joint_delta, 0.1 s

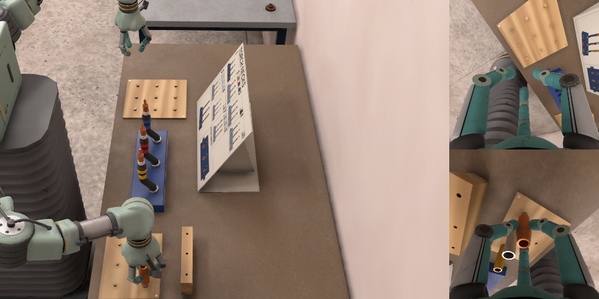R joints 90 62 -105 93 -117 89 5, 486 -412 73, 0 0 -100, -100 0 0, 22, tips 0 -19 146, 16 8 146, -17 10 146. L joints 108 64 -95 117 -118 118 14, 413 327 245, 0 0 -100, 100 0 0, 35, tips 0 26 146, 22 -13 146, -22 -13 146. Torso joints 330. Base. Camera 627 -1221 1375, 5 69 -72, 100 -3 3

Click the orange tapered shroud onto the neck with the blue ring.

R562498494534502561505485t500511495i485493492m514492492 L500500500500500500500501t500499500i500501499m500501500 B500500500
